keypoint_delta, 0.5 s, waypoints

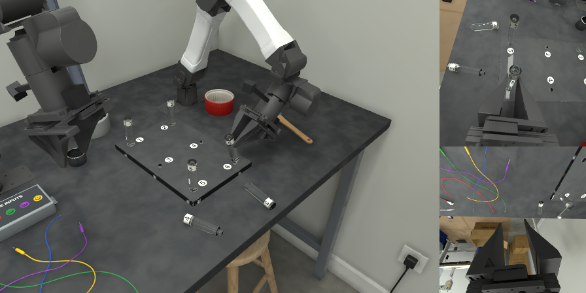R -239 386 493, 30 94 -16, 46 0 89, 44. L 43 514 717, -55 68 -48, -64 3 77, 19. Camera 597, 1 60 80, 100 -2 0

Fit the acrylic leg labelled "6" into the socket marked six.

R500500500501500500500500500 L528531519474445471462447487
